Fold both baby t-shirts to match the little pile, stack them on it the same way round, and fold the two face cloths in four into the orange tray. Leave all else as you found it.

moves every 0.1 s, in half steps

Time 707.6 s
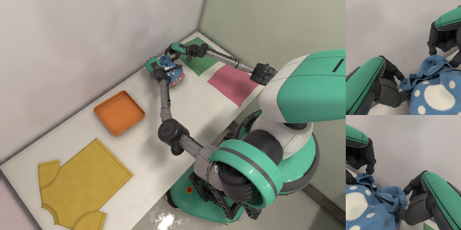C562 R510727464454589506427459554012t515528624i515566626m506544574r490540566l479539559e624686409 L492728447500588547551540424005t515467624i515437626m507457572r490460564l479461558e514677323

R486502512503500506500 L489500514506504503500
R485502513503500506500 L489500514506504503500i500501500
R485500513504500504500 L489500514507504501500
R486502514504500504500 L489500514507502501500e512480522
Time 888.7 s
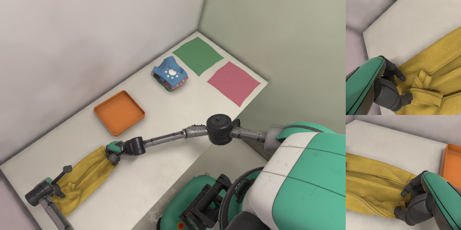C562 R446741311475588459429512569016t515526625i515568626m506544572r490541565l478539559e558674328 L399736277521595477577469444015t515474624i515432625m506456573r490459565l478460558e471668220

Rm500500502r500499501
Rm500500502 Ll501500501
Lr500501501
Rm500500501 Ll501501501
R500498500 L499498501501500501500
R499494501 L496496507503500503500
R499488501500500503500 L492494509506500506500
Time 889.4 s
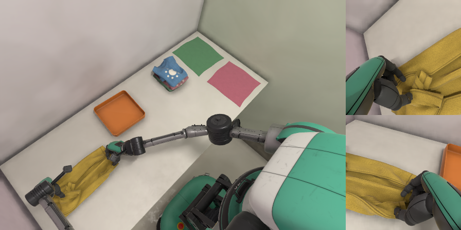C562 R446740311475588459429512569015t515526625i515568626m506544574r490540566l478539559e558674328 L399735277521595478577470444015t515474625i515432625m507456574r490460566l479461560e471668220

R500484503 L487492513507500507500
R503482503503500503500 L487488513509500508500
R506476503506500503500e507490521 L489482517509502511500
R511474500509500503500 L492476514510504513500
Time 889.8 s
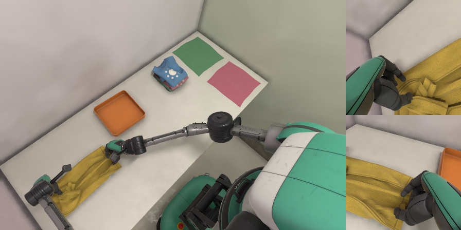C562 R447737312473588461429509570015t515526625i515568626m506544574r490540566l478539559e559674331 L396733280515597483578478442015t515474625i515432625m507456574r490460566l479461560e471668219

R517472503509500503500 L496472516510504513500
R523476502509500503500 L499472513509504511500
R523478505509500503500 L506472511509506508500
R521482504507500501500 L509474508507508507500
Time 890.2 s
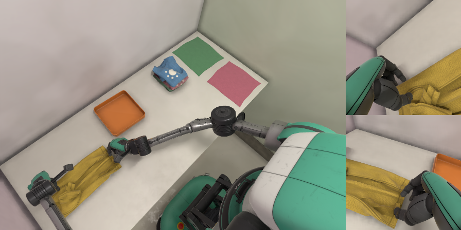C562 R450732313471590467429503570015t515526625i515568626m506544574r490540566l478539559e563673337 L395728283506599489578488438015t515474625i515432625m507456574r490460566l479461560e471668215

R521484504506500503500 L514476508506508506500
R524484504507498504500 L516476507506506506500e498490470
R527486504507498504500 L521478507506506506500
R526486505506500503500 L524478507506508506500
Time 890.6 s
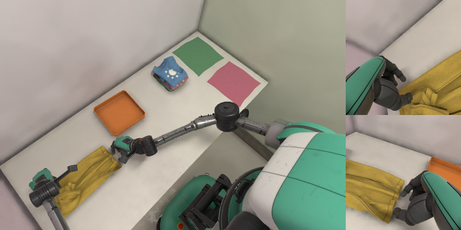C562 R455729314469590471429497570015t515526625i515568626m506544574r490540566l478539559e567673343 L398723285501600492575494434015t515474625i515432625m507456574r490460566l479461560e471667209

R524490504506500503500 L526482505506508506500
R520494503504500501500 L523484502506506506500
R517498503504500501500 L523488502506504503500
R510498501 L516492501
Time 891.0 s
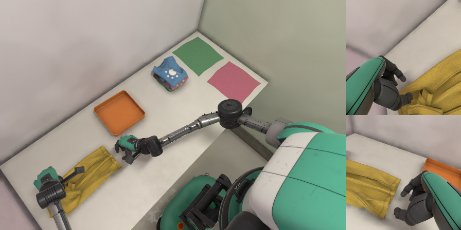C562 R459727315467591474429494570015t515526625i515568626m506544574r490540566l478539559e571674346 L403720286497600496572500430015t515474625i515432625m507456574r490460566l479461560e472666203

hold
hold
hold
R500500494503500500500t500495500i500505500e494494500 L501498493501500501500t500506500i500495500
R500502489506500503500t500490500i500510500 L504498484t500509500i500492500
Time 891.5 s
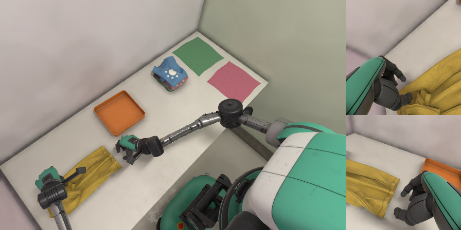C562 R460727315467591475429493570016t515525625i515569626m506544574r490540566l478539559e571674346 L404719286497600497572500430016t515475625i515431625m507456574r490460566l479461560e472666202

R500504480509500503500 L505500474503498503500
R500506477509500503500 L507504470504496504500
R500508475510500504500 L505506466506496506500
R500510475511500505500 L507508465504496507500
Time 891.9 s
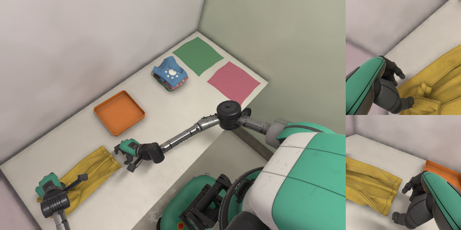C562 R460728311464591481429487569030t515516625i515578626m506544574r490540566l478539559e570675344 L405720280493600500573505432028t515483625i515424625m507456575r490460566l479461560e474664195

R498512473514500505500 L505510466504496507500
R498512476514500505500 L507512467506496506500
R495514479513502504500 L504514470506496506500
R494514483511502505500 L504516473506496506500
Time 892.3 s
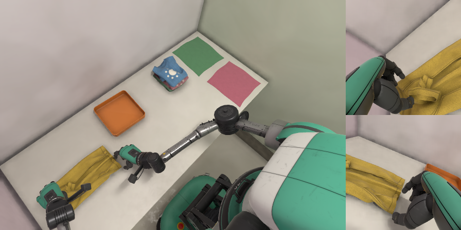C562 R459731307461591489430478568030t515516625i515578626m506544574r490540566l478539559e568677340 L406722274488599503575511434028t515483625i515424625m507456575r490460566l479461560e476661187

R494514483511500505500 L502518477506496506500
R494516489510500504500 L500520480504496504500
R491518489507500504500 L500526483504498504500
R491522492506500503500 L498534482504498504500
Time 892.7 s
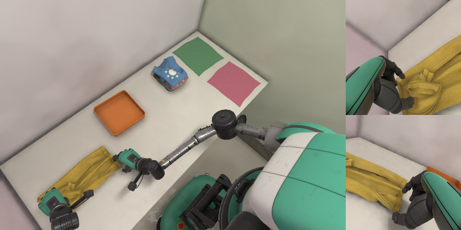C562 R457734304457590496431471567030t515516625i515578626m506544574r490540566l478539559e566679335 L406727270485599506576515436028t515483625i515424625m507456575r490460566l479461560e478661184

R491522492504500501500e495518473 L498538482503498503500
R493522493507502501500e498520470 L498538484503496503500
R494518494 L501530490503498506500
R494514497506502503500 L501524493503498506500
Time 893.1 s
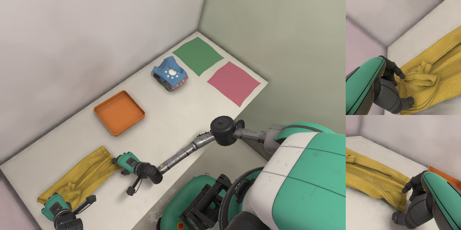C562 R456739303456590499432468566030t515516625i515578626m506544574r490540566l478539559e565682330 L406734267482598508576519438028t515483625i515424625m507456575r490460566l479461560e479663183

R493506504 L496512501
R487502510 L490506510
R482496521 L482500521
R476496524 L475500526
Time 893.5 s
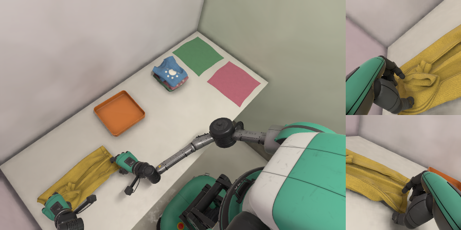C562 R453739304456590501433466566030t515516625i515578626m506544574r490540566l478539559e564682328 L403736268481598508576520439028t515483625i515424625m507456575r490460566l479461560e479665185

R475494526 L472498529
R475494526 L474500527
R479494524 L475500526
R481494523499498501500 L478500526
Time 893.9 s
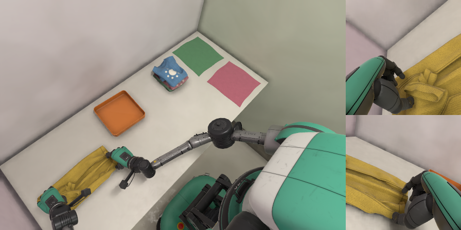C562 R448739309456590501433466566030t515516625i515578626m506544574r490540566l478539559e562680327 L398736274481598508576520439028t515483625i515424625m507456575r490460566l479461560e477669192

R481494523 L479498524
R481494523499500504500 L479500524
R479496522 L476498524
R481498523499500501500 L476500524
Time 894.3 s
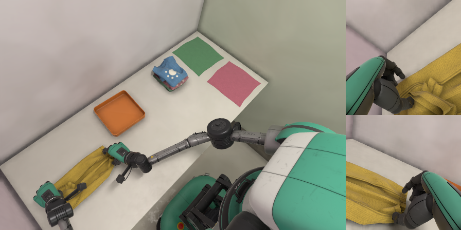C562 R443738314454589500433466566030t515516625i515578626m506544574r490540566l478539559e560679325 L393736279481598508576520439028t515483625i515424625m507456575r490460566l479461560e475671199

R480498520 L479498522
R483498520499500501500 L482498519
R486496514 L485498516
R492498511 L489500511
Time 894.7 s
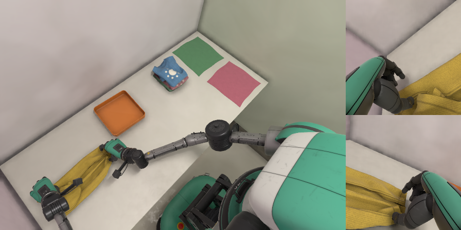C562 R440738318454589498433466566030t515516625i515578626m506544574r490540566l478539559e558677323 L389736283481598508576520439028t515483625i515424625m507456575r490460566l479461560e474672206

R496498507 L494500506
L499498501
hold
L500498500
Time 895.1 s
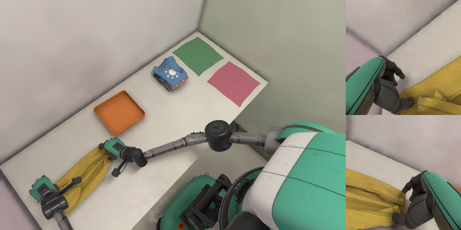C562 R439737319454589499433466566030t515516625i515578626m506544574r490540566l478539559e557677323 L388736283481598508576520439028t515483625i515424625m507456575r490460566l479461560e474673207

Rt500505500i500496500 L500498500t500495500i500503500
R501492499499498501500t500507500i500494500e500492511 L501488501501504499500t500494500i500505500
R501482499497498500500e503490520 L504476501503508497500i500505500
R504472499497498500500i500496499 L508464500503512494500t500496499i500504499m500500499
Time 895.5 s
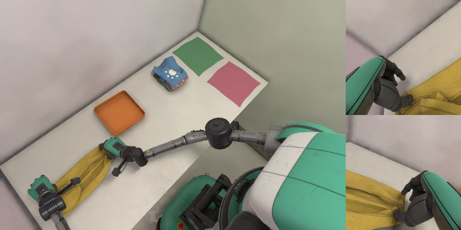C562 R439735318454589497432467566021t515522625i515573626m506544574r490540566l478539559e557676325 L389733284483598510575520436020t515477625i515428625m507456575r490460566l479461560e474671206

R507470496494500500500t500510498i501490498m500500498r500500498l501500499 L514460503503514491500t501490498i501509498m500500497r500499498l500500498
R511470491493506499500t500501500i500497500m500499500r500500501l501500500 L518460504501520490500t500498500i500502500m499500500r500500499l500500499
R518474487490512496500t500506499i500494499m500500499r500500499l500500499 L526466508500524489500t500496500i500504500m500500499r500500499
R528476483490516496500t500496501i499504501m500500502r500500501l500500501 L533468509500528489500t500505501i500496501m500500502r500500501l500500501e493480493
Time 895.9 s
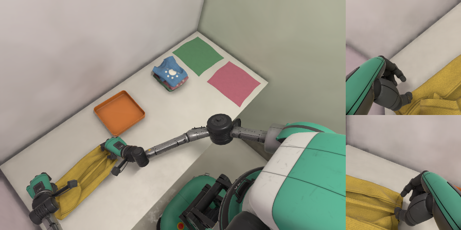C562 R442729316455589495436472571013t515527624i515567625m506543573r490540565l479539559e559676329 L393726285491599513566515426013t515473624i515433625m506456573r490460565l479461559e472668203

R538478478489518495500m500500501 L540470514501530487500i500497500
R545482471489518495500 L547472515501530487500
R548484468489520495500i500501500e514510511 L551476516500530486500t500502500
R546486467490520496500e510508507 L553482518498530487500
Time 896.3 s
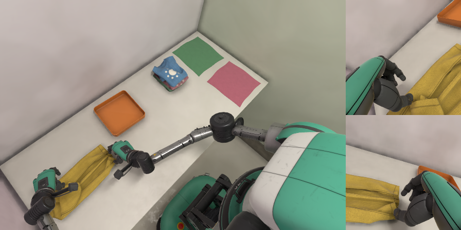C562 R452725311457590494445479581018t515524625i515570625m507543574r490540566l479539560e563677332 L403721288502599513550510414019t515476624i516429625m506456574r490460566l479461560e472665202

R545490468490520496500e504502507 L554486519500530486500
R539496468489520495500e497496503 L551492519498530487500
R532498470491520494500e493496496 L550496518500528489500
R526500470493518496500 L550498518498526490500
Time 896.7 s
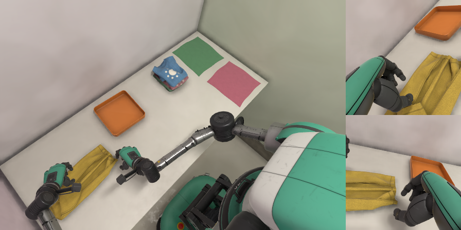C562 R459725305459591494457486589018t515524625i515570625m507543574r490540566l479539560e563677333 L414719292513598512532507405019t515477624i516429625m506456574r490460566l479461560e471666204

R525500471493518499500 L551502519497526492500
R525500471493520499500 L551502519497526492500
R524502473493520499500 L551502519496526490500
R521504473493518499500 L550502520497526492500
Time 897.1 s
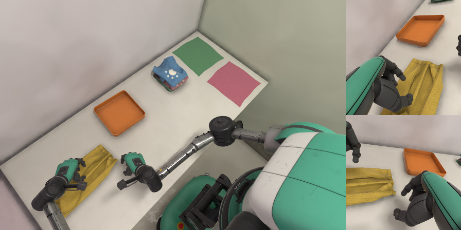C562 R465725300458591494469492595018t515524625i515570625m507543574r490540566l479539560e563680329 L425720297520598506514503401019t515477624i516429625m506456574r490460566l479461560e471667207

R521504473494518497500 L550506520497526492500
R519504474494518497500 L553510520497526492500
R517506474493518499500 L553512520497526492500
R514506477493518499500 L550512520497524492500
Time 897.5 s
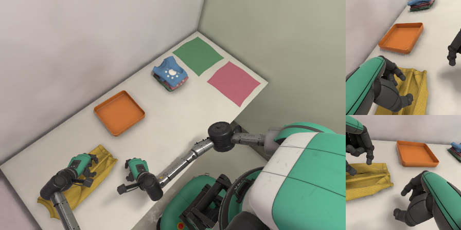C562 R468726295459591495481497598018t515524625i515570625m507543574r490540566l479539560e562683324 L435722301526596500496501400019t515477624i516429625m506456574r490460566l479461560e471669212

R511506477494516497500e491502478 L544514518497522492500
R508506483496512499500e490496485 L536512515497518494500
R504506487497510500500e490492490 L528510511499512496500
L514504505499506499500
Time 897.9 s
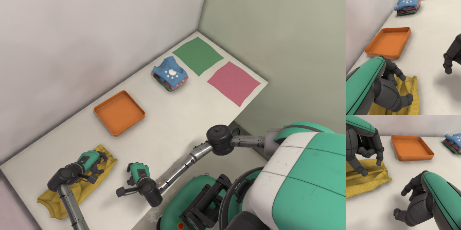C562 R470727292459591496490500599018t515524625i515570625m507543574r490540566l479539560e560682321 L442724304530595496485500401019t515477624i516429625m506456574r490460566l479461560e472671217

L507502501
hold
hold
R501500499 L500500500
B504500500
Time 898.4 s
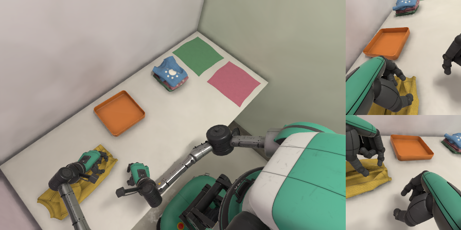C562 R470727291459591496490500599018t515524625i515570625m507543574r490540566l479539560e560682320 L442725304530595495484500401019t515477624i516429625m506456574r490460566l479461560e472671217

B512501500
R499500501 B522501500
B529502500
B533502500
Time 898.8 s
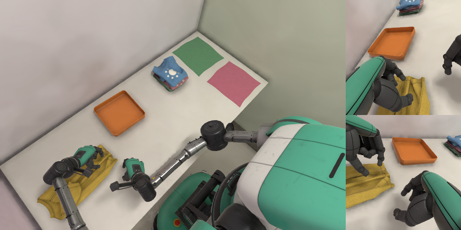C562 R463727298459591496490500599018t515524625i515570625m507543574r490540566l479539560e554682325 L435725310530595495485500401019t515477624i516429625m506456574r490460566l479461560e466671222

B535502500
B535502501
B532502501
B527502500
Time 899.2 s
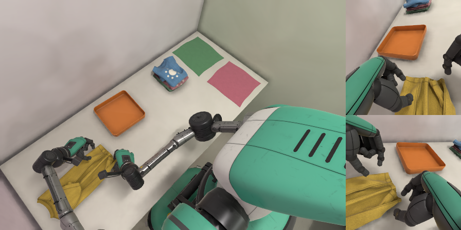C562 R452727306459591496490500599018t515524625i515570625m507543574r490540566l479539560e544682334 L425725319530595495485500401019t515477624i516429625m506456574r490460566l479461560e456671231

B520501500
B511501500
hold
hold
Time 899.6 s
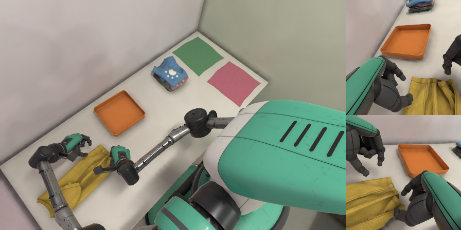C562 R449727309459591496490500599018t515524625i515570625m507543574r490540566l479539560e540682338 L422725321530595495485500401019t515477624i516429625m506456574r490460566l479461560e452671235

hold
hold
hold
hold
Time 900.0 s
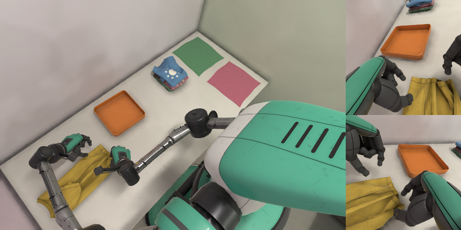C562 R449727309459591496490500599018t515524625i515570625m507543574r490540566l479539560e540682338 L422725321530595495485500401019t515477624i516429625m506456574r490460566l479461560e452671235

hold
hold
Re493488507
Re485472516
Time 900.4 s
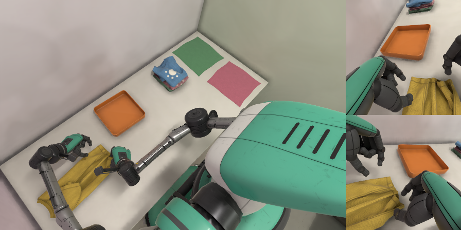C562 R450727309459591496489500599018t515524625i515570625m507543574r490540566l479539560e539681338 L422725321530595495485500401019t515477624i516429625m506456574r490460566l479461560e452671235

R499498501e480462520
Re479458519
R499500499e482462510 L503502500500502500500
R496502496499502499500e484474499 L506508503
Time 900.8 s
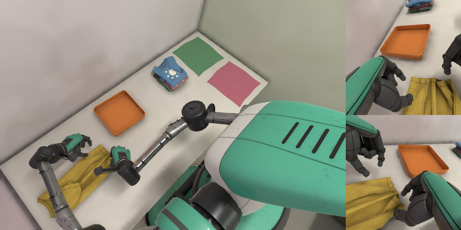C562 R449728309459591496489499599018t515524625i515570625m507543574r490540566l479539560e535674341 L422725321530595495484500401019t515477624i516429625m506456574r490460566l479461560e452671235

R491508494500502497500e487488487 L509516506500506500500
R487514493500502497500e488498480 L511524506500508500500
R486518492500502497500 L510526507501510501500
R489522492500502494500 L511532506500510503500
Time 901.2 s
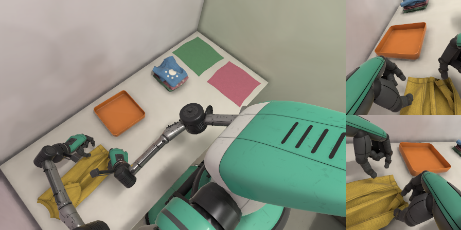C562 R447731307461592497491500600018t515524625i515570625m507543574r490540566l479539560e533672338 L424730322529595494478500402019t515477624i516429625m506456574r490460566l479461560e452673237

R491526494 L509532503500510503500
R494528497500502497500 L507534501500508500500
R497530497500502500500 L506532500500506500500
R497530500 L506530500
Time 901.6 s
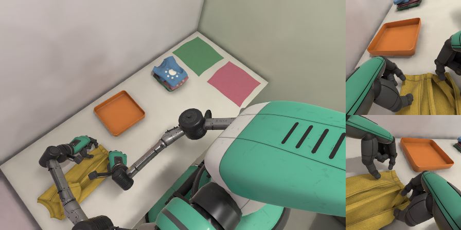C562 R446737306463593498492500600018t515524625i515570625m507543574r490540566l479539560e532674333 L426737323528596492473500404019t515477624i516429625m506456574r490460566l479461560e454675241

R497528500500502500500 L503526500501502501500
R500522500 L501520499500502500500
R500514500 L501512499500502500500
hold
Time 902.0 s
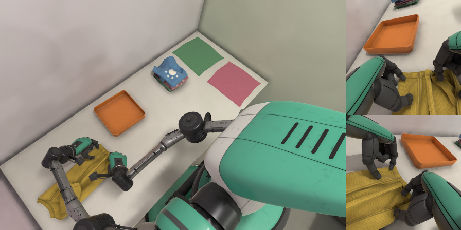C562 R445741306463593498493500600018t515524625i515570625m507543574r490540566l479539560e532676330 L426741322528596492472500404019t515477624i516429625m506456574r490460566l479461560e455676243

Lt500498500
Lt500494499i500504499m500500498r500500498l500500499
Lt500493499i500505499m500500497r500500497l501500497
R500500500 L500502500
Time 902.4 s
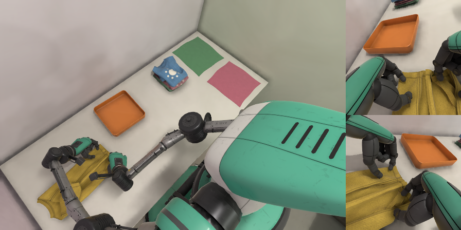C562 R445741306463593498493500600018t515524625i515570625m507543574r490540566l479539560e533676330 L426741322528596492472500404012t515471623i516433624m507456572r490460564l479461558e455677243

R500502500 L501504499i500502500m500500497r500500497
R499504499 L503506500t500500501i500500501m500500497r500500497l500499498
R497506500 L503504500i500499501m500500497r500499498
R497506500 L503506500m500500499
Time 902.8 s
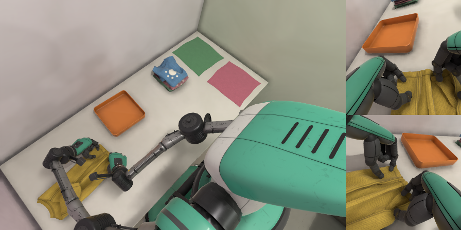C562 R445742306463593498493500600018t515524625i515570625m507543574r490540566l479539560e532676329 L426742322528596492472500404011t515471624i516433625m507456569r490459561l479460555e455677243

L501506499m500500501r500499501l500500501
R500504500 L501506499i499501500r500500502
R497506500 L503504500m500500502l500500502
R497506500t500499500 L503506500m500500502r500500502
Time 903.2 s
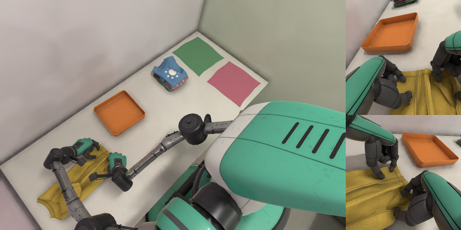C562 R444743306463593498493500600018t515524625i515570625m507543574r490540566l479539560e532676328 L427743322528596492472500404010t515470624i515434625m507456570r490459563l479460557e455677243

hold
L500506500m500500502r500500501l500501501
hold
L501506499r500501501
hold
Li500499500l501500501
hold
Ri499501501
Rt499500500
Rt500505500i500496500 Lt500493498i501507499l500500499
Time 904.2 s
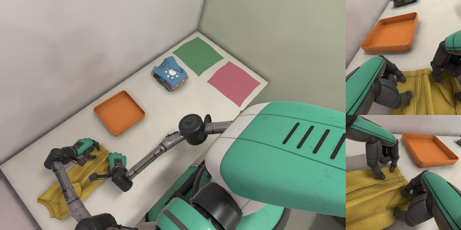C562 R445743306463593498493499600018t515524624i515570626m507543574r490540566l479539560e532676328 L427743322528596492472500404010t515470624i515434625m507456573r490460565l479461559e455677243

R499506501i500494500 Lt502482494i503517495m500500498r500499498l500500498
Rt500505500i500493500 Lt503473489i505526490m500500497r500500497l500500497
Rt499505500i500494500 Lt502476490i504523490
Rt500505500i501493500 L500502500m500500497r500500497l501499497
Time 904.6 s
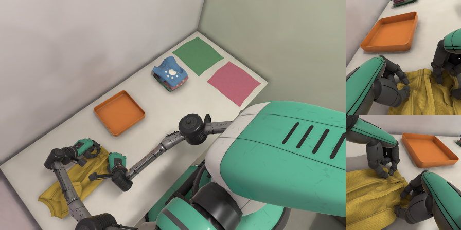C562 R444743306463593498493499600009t515529625i515564626m507543574r490540566l479539560e532676328 L427744322528596492472500404000t516459621i519444623m507456570r491460562l479461556e455678243

R501506499i501493500 L500504500m500500497r500500497
Rt500505500i501493500 Lt504479491i503520491m500500497l501499498
Rt499505500i500493500 L500506500i504521490m500500497r499500497l500500498
Rt499505500i500493500 Lt504479491i504522490m500500497l500500498
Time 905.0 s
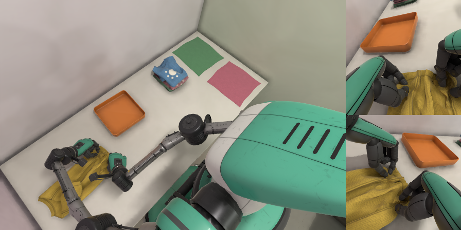C562 R445743306462593498493499600001t515534625i516557627m506543574r490540566l479539560e532676328 L427744322528596492472500404000t514459621i517444623m507456566r490460559l479460553e455678243

Rt500506500i501492499 Lt504478490m500500497
Rt500507500i502491498 Lt504478490i504523489r500499498l500499499
R499506501t499508499i501492498 Lt504477490m500499498l500499499
R499506501t500510497i501490497
Rt501521491i503479491m500500497r500500498l500501498 Lr500498499l500499499
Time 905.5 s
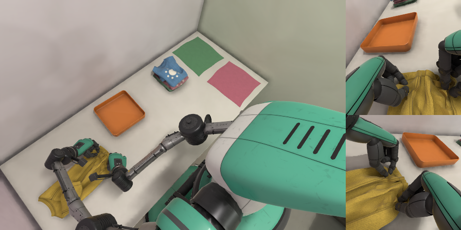C562 R445743306463593498493500600000t516536626i516552626m506543574r490540566l479539560e532676328 L427743322528596492472500404000t514459622i516444624m507455563r490459557l478459551e455678243

Rt503532485i506469484r500500497l501500497 Lt505477489i505524488
Rt503535483i507467481m500500497
Rm500500497r500500497l501501497
Rm500500497r500500497l501500497
Rm500500497
